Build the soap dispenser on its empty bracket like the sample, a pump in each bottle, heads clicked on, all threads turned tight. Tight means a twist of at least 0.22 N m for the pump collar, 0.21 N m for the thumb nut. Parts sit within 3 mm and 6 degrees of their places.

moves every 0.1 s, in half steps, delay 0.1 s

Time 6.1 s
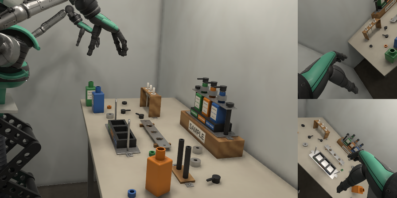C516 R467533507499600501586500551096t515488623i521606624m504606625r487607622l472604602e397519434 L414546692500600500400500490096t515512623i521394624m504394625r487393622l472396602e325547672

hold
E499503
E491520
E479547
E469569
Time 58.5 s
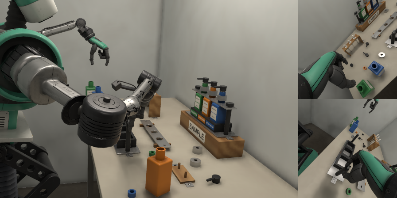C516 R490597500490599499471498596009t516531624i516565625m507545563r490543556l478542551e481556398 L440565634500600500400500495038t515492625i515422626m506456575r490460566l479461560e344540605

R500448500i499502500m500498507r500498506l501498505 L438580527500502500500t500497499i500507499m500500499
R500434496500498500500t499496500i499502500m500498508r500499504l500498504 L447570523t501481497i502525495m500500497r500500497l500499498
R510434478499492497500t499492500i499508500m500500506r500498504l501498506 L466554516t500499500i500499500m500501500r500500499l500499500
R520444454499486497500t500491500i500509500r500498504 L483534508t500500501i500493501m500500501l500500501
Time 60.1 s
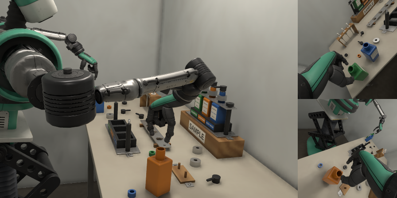C516 R516582442499600500429499571027t515518624i515576625m506544574r490540566l478539559e468540382 L427584640500600500400500497027t515483625i515424625m506456575r490460566l479461560e332524598

R505512489498494499500
hold
R500502500
hold
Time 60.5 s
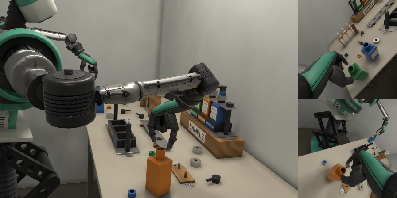C516 R517584439500600500427500568027t515518624i515576625m506544574r490540566l478539559e468540382 L427584640500600500400500497027t515483625i515424625m506456575r490460566l479461560e332524598

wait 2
L503506499
L507516500
L509528501
L511534502t500496500i500503500
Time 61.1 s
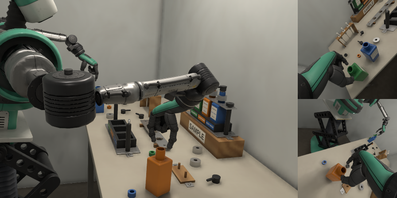C516 R517584439500600500427500568027t515518624i515576625m506544574r490540566l478539559e468540382 L428587640500600500400500497027t515483625i515424625m506456575r490460566l479461560e333525599

L507530500t500490500i500508500
L503522499t500487500i500512500
L499512497t500498500i500504500
L498504499500498500500t500494499i500506499m500500499r500500499l500500499
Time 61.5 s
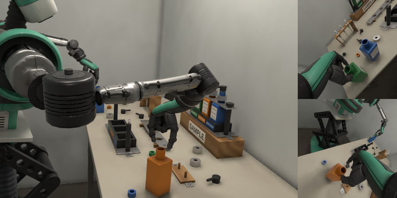C516 R517584439500600500427500568027t515518624i515576625m506544574r490540566l478539559e468540382 L429592640500600500400500497013t515473625i515433626m506456575r490460566l479461560e334528600

Lt500490497i501510497m500500497r500500497l501500497
L500498500500500500500t501485496i502513496
Lm500500497r500500497
Lt501488497m500500497r500500497l501500497
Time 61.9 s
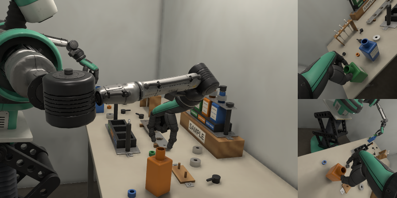C516 R517584439500600500427500568027t515518624i515576625m506544574r490540566l478539559e468540382 L429593640500600500400500497011t515471624i516435625m506456572r490460563l479461557e334527600

Lm500500497
Lm500500497r500500497
Li501511497m500500497r500500497l500500498
hold
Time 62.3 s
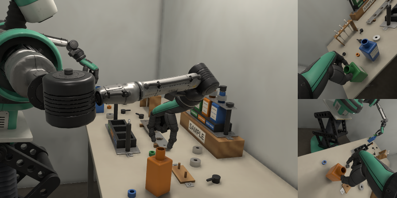C516 R517584439500600500427500568027t515518624i515576625m506544574r490540566l478539559e468540382 L429593640500600500400500497011t515471624i516435625m506456568r490460560l480461555e334527600

L500496500m500500497r500499497l500500498
L501484498500502500500
L499466497500504500500m500500497l500499499
L498440489500508500500
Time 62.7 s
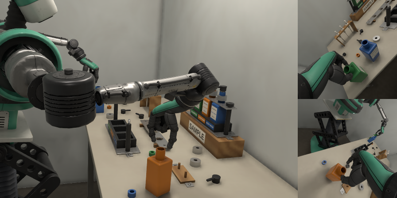C516 R517584439500600500427500568027t515518624i515576625m506544574r490540566l478539559e468540382 L429590640500600500400500498011t515471624i516435625m506456565r491459557l479461553e334527600

L496418476500514500500t502488497m500499498r499499499l500499499
L494404458500522500500
L493402441500528500500
L495410426499532502500r500498499l500499499
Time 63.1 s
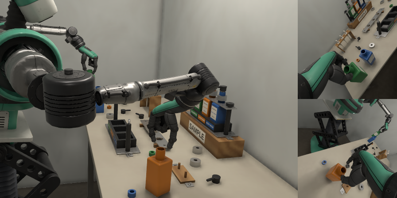C516 R517584439500600500427500568027t515518624i515576625m506544574r490540566l478539559e468540382 L428573633500600501401500510011t516471624i516435625m506455563r490459556l479460552e332524598

L499420416497534501500
L505430411497536501500
L510438407499538502500
L519448403499538502500
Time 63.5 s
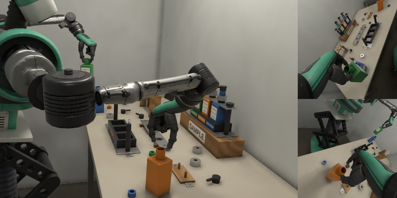C516 R517584439500600500427500568027t515518624i515576625m506544574r490540566l478539559e468540382 L429556615500600501406500535011t516471624i516435625m506455563r490457556l478459551e330522596

L525456402497540501500
L532464402497542501500e589610555
L537470405498542499500
L546478406500542500500
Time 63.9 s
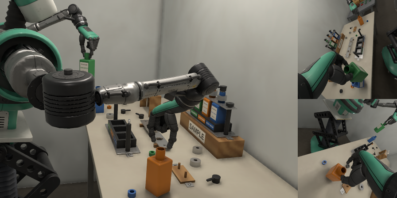C516 R517584439500600500427500568027t515518624i515576625m506544574r490540566l478539559e468540382 L434547595500600500421500561011t516471624i516435625m506455563r490457556l478459551e341535604

L552486408499542502500
L558492409499542502500
L563500412498544499500
L569512418498544499500
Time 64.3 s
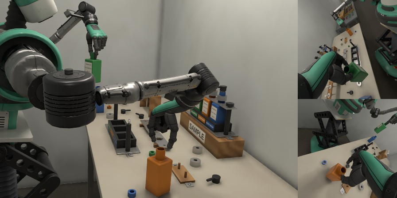C516 R517584439500600500427500568027t515518624i515576625m506544574r490540566l478539559e468540382 L445545575500600501443499582011t516471624i516435625m506455563r490457556l478459551e370550609

L574522426500542500500
L577534433500540500500e593502474
L578546438498538499500e576496475
L574562448498536499500e566506471
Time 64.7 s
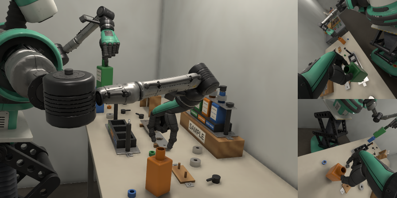C516 R517584439500600500427500568027t515518624i515576625m506544574r490540566l478539559e468540382 L461551560499600501471499596011t516471624i516435625m506455563r490457556l478459551e394553604

L569574459498534499500
L552582474499528497500
L534582484499520497500
R498498499 L516566494498512499500
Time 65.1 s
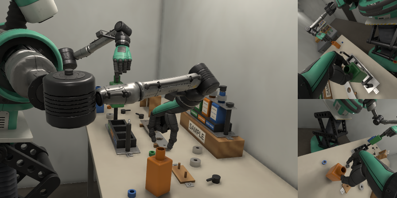C516 R517584439500600500427500568027t515518624i515576625m506544574r490540566l478539559e468540382 L474567552500600501494499600011t516471624i516435625m506455563r490457556l478459551e406556597

L507548497498508499500
L502530501
L500520500
L499512502
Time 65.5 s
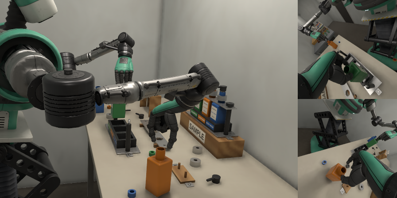C516 R517584439500600500427500568027t515518624i515576625m506544574r490540566l478539559e468540382 L476576551500600500499500600011t516471624i516435625m506455563r490457556l478459551e407561595

L499512502
L500508500
L500506500
L500504500
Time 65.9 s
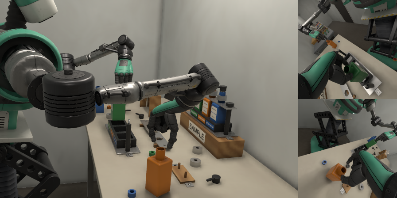C516 R517584439500600500427500568027t515518624i515576625m506544574r490540566l478539559e468540382 L476578551500600500499500600011t516471624i516435625m506455563r490457556l478459551e406562595

hold
hold
Lt500488496
hold
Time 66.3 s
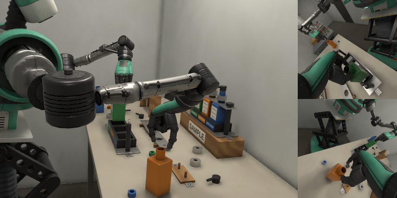C516 R517584439500600500427500568027t515518624i515576625m506544574r490540566l478539559e468540382 L476579551500600500499500600011t516471624i516435625m506455563r490457556l478459551e406563595

hold
hold
hold
hold
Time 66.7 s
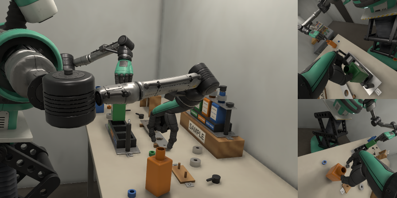C516 R517584439500600500427500568027t515518624i515576625m506544574r490540566l478539559e468540382 L476579551500600500499500600011t515471624i516434625m506455563r490457556l478459551e406563595

hold
L497498501
hold
hold
hold
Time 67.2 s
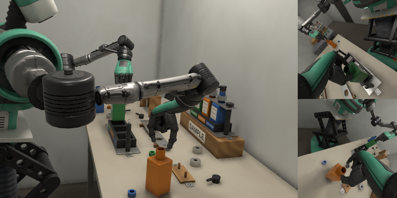C516 R517584439500600500427500568027t515518624i515576625m506544574r490540566l478539559e468540382 L476579551500600500499500600011t515471624i516434625m506455563r490457556l478459551e405563596

L501504498
L501506498
L499508497500498500500
L499508497
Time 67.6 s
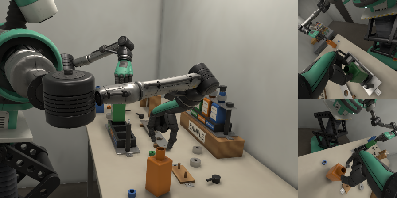C516 R517584439500600500427500568027t515518624i515576625m506544574r490540566l478539559e468540382 L476580551500600500499500600011t515471624i516434625m506455563r490457556l478459551e405563595

L499508497498498499500
L501508498
L500510500
L500510500
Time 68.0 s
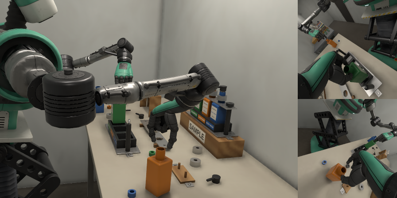C516 R517584439500600500427500568027t515518624i515576625m506544574r490540566l478539559e468540382 L476582551501600499497501600011t515471624i516434625m506455563r490457556l478459551e404564595

L498512499
L500512500
L500512500t502489497
hold
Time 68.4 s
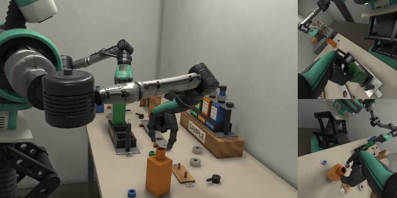C516 R517584439500600500427500568027t515518624i515576625m506544574r490540566l478539559e468540382 L476583550501600499497501600010t515470623i515433625m506455563r490457556l478459551e404565595

hold
hold
L498498503t502491498
L498488503
L501482503
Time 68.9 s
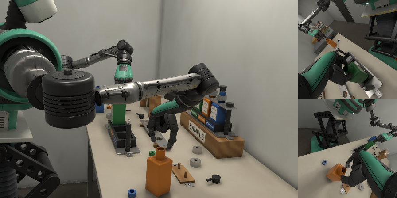C516 R517584439500600500427500568027t515518624i515576625m506544574r490540566l478539559e468540382 L476583550501600499497501600010t515470623i515433625m506455563r490457556l478459551e404565595

L500478500
L498484499
hold
hold
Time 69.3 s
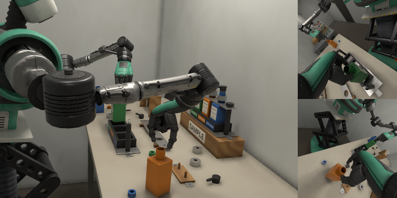C516 R517584439500600500427500568027t515518624i515576625m506544574r490540566l478539559e468540382 L476580550501600499497501600011t516471624i515434625m506455563r490457556l478459551e405564595

hold
hold
L500500500
hold
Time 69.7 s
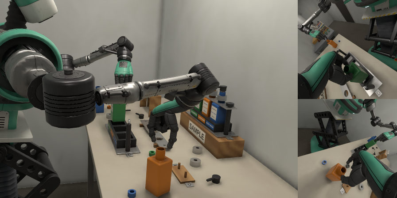C516 R517584439500600500427500568027t515518624i515576625m506544574r490540566l478539559e468540382 L476580550501600499497501600011t516471624i515434625m506455563r490457556l478459551e405564595

hold
hold
hold
hold
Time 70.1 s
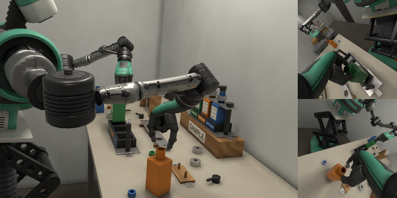C516 R517584439500600500427500568027t515518624i515576625m506544574r490540566l478539559e468540382 L476580550501600499497501600011t516471624i515434625m506455563r490457556l478459551e405564595

L500502500
L500504500498502499500
L500506500
L499504502497502501500
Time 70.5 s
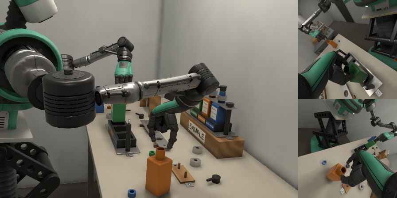C516 R517584439500600500427500568027t515518624i515576625m506544574r490540566l478539559e468540382 L476580550501600499498501600011t516471624i515434625m506455563r490457556l478459551e405564595

L499504502
L500506500500502500500
L500508500
L500510500
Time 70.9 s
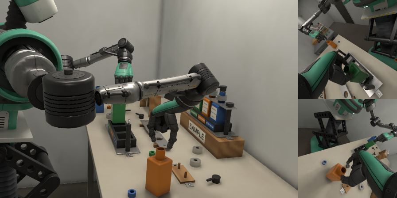C516 R517584439500600500427500568027t515518624i515576625m506544574r490540566l478539559e468540382 L476582551501600498499502600011t516471624i515434625m506455563r490457556l478459551e405565595

L500512500
L500512500
L500508500
hold
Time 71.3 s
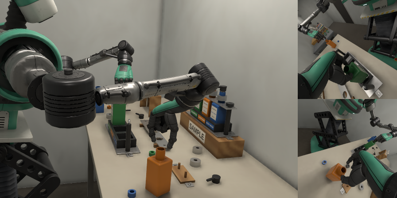C516 R517584439500600500427500568027t515518624i515576625m506544574r490540566l478539559e468540382 L476584551501600498500502600011t516471624i515434625m506455563r490457556l478459551e404566595

hold
hold
L499512502498500499500
L499526502
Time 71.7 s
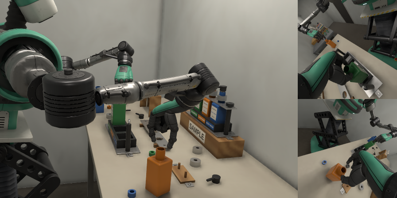C516 R517584439500600500427500568027t515518624i515576625m506544574r490540566l478539559e468540382 L476585551501600498500502600011t516471624i515434625m506455563r490457556l478459551e404566595

L500532500e490506501
L498528499
L498516499
hold
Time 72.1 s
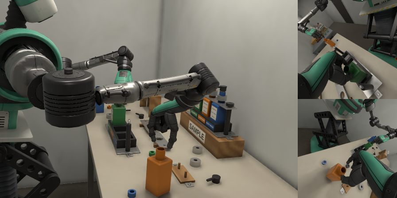C516 R517584439500600500427500568027t515518624i515576625m506544574r490540566l478539559e468540382 L477591551501600497499503600011t516471624i515434625m506455563r490457556l478459551e402567595

hold
Lt500494499i501506499
Lt499500500i500501500
Lt500501500i500499500
Lt500502500i500498500
Lt500502500i500498500
L500498500t500503500i500497500
L500486500t500504500i500497500m500501502r500501501l500501501
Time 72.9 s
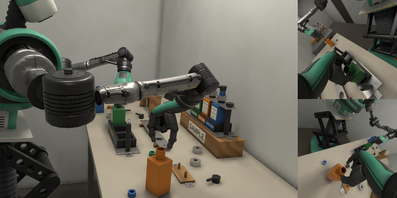C516 R517584439500600500427500568027t515518624i515576625m506544574r490540566l478539559e468540382 L476591551501600497500503600015t515473624i515432625m506455563r490457556l478459551e402568595

L499468502t500504500i500497500m500501505r500501502l501502503
L496446509t500503500m500502507r500502506l501502505
L489432521t500503500i500497500m500501507r500501504
L471436553502500501500t500505500i500495500m500500506r500503504
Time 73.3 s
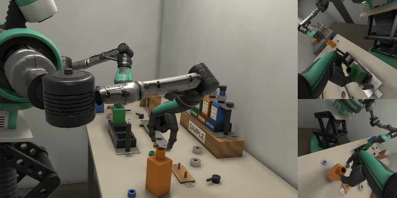C516 R517584439500600500427500568027t515518624i515576625m506544574r490540566l478539559e468540382 L476585551501600497500503600020t515478624i515428625m506456567r490458558l479461553e403565595

L455454585502498501500r500501505l500499503
L444472606m500500503
L439488613l500500503e427466539
L437500616501500503500m500500501e425464535
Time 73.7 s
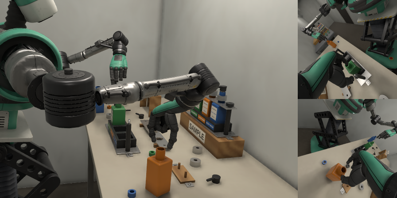C516 R517584439500600500427500568027t515518624i515576625m506544574r490540566l478539559e468540382 L468575567501600498499502600027t515482624i515424625m506457573r490460565l479460558e395561601

L439508618503498502500r500500501e432474525
L438516615e439480518
L439522613e443474515
L443526604e453480510
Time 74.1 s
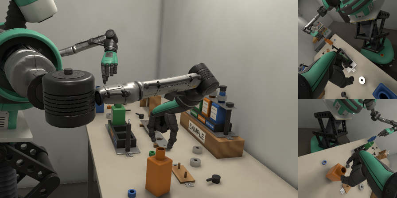C516 R517584439500600500427500568027t515518624i515576625m506544574r490540566l478539559e468540382 L455576592501600499498501600027t515482624i515424625m506457574r490460566l478461559e380555607

L452528590502498501500e468490506
L467526562
L482522536
L493514515503500502500
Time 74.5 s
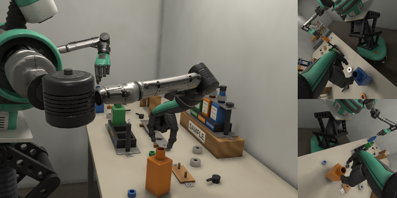C516 R517584439500600500427500568027t515518624i515576625m506544574r490540566l478539559e468540382 L445582611501600499497501600027t515482624i515424625m506457574r490460566l478461559e372552608

hold
hold
L499498497500500500500
hold
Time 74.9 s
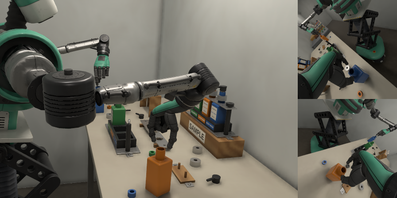C516 R517584439500600500427500568027t515518624i515576625m506544574r490540566l478539559e468540382 L444584613500600500497500600027t515482624i515424625m506457574r490460566l478461559e372552608

L500500500
hold
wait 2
L500516500
L502532501t500498500i500502500
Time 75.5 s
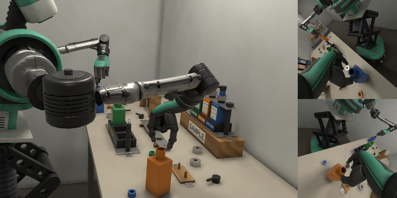C516 R517584439500600500427500568027t515518624i515576625m506544574r490540566l478539559e468540382 L444584613500600500497500600027t515482624i515424625m506457574r490460566l478461559e372552608

L501540503t500492500i500508500
L499538502t500489500i500511500
L500524500t500489500i500511500
Lt500499500i500502500
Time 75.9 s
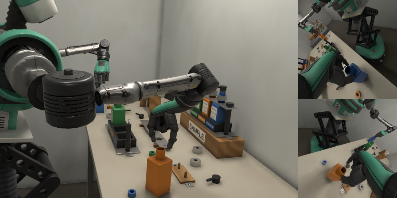C516 R517584439500600500427500568027t515518624i515576625m506544574r490540566l478539559e468540382 L444591613500600500497500600017t515476624i515430625m506457574r490460566l478461559e371554608

Lt501496499i501505499m500500498r500500498l501500499
Lt501491497i502510497m500500497r500500497l501500497
L500500500t501489497i501511497m500500497
Lt501489497i501511497m500500497r500500497
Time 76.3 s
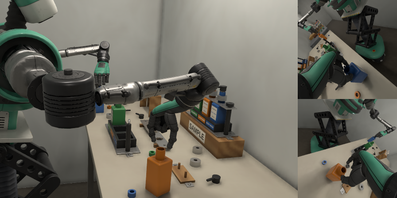C516 R517584439500600500427500568027t515518624i515576625m506544574r490540566l478539559e468540382 L444592613500600500497500600012t515472624i516434625m506457573r490460564l479461558e371555608

Lm500500497r500500497l500500498
Lm500500497l500500498
Lm500500497r500500497l500499498
Lm500500497r500500497l501499498
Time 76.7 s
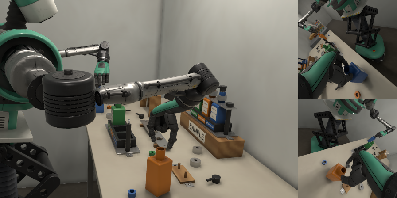C516 R517584439500600500427500568027t515518624i515576625m506544574r490540566l478539559e468540382 L444593613500600500497500600011t515472623i516435625m507456569r490460561l479461555e371555608

L498498499
L499490494m500500497r500499498l500499498
L497480486
L493474460500502500500
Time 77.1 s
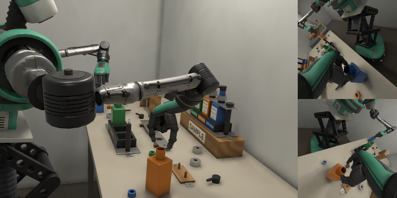C516 R517584439500600500427500568027t515518624i515576625m506544574r490540566l478539559e468540382 L444592613500600500497500600011t516472623i516435625m507456566r491460558l479459553e371554608

L488474430t500489498m500499498r499499499l500499499
L491474404500502500500
L494474387498502499500e478490500
L502476378497502501500t501489497r500499499e493494500
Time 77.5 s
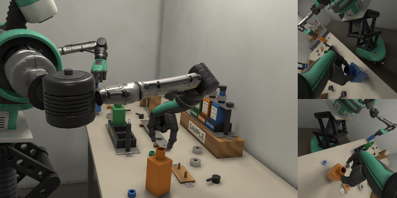C516 R517584439500600500427500568027t515518624i515576625m506544574r490540566l478539559e468540382 L442586600500600501498499600011t515472624i516435625m507456563r490459557l478458551e366553608

L511478376497502501500
L521480378498502499500
L529480381498502499500
L538482382
